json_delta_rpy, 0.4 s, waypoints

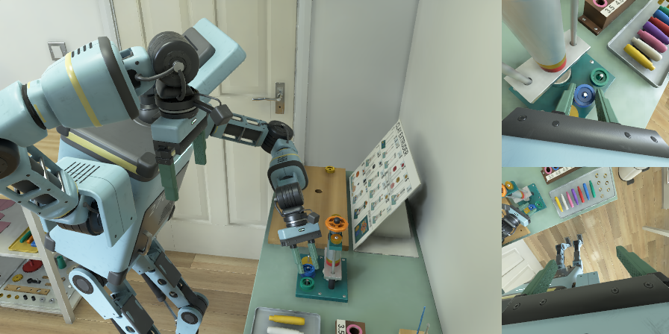R 328 -281 509, 0 0 -100, 0 -100 0, 110. L 508 29 39, 39 -51 -77, -79 -61 0, 37. Base. Camera 633 -846 904, -27 81 -52, 95 30 -2

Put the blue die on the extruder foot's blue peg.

{"right": {"position": {"x": -0.2, "y": -0.2, "z": -0.1}}, "left": {"position": {"x": 0.0, "y": 0.0, "z": -6.0}, "rotation": {"roll": 0.1, "pitch": 0.1, "yaw": 0.0}, "grip": 0.25}, "base": {"forward": 0.0, "left": 0.1, "turn_left": 0.0}}
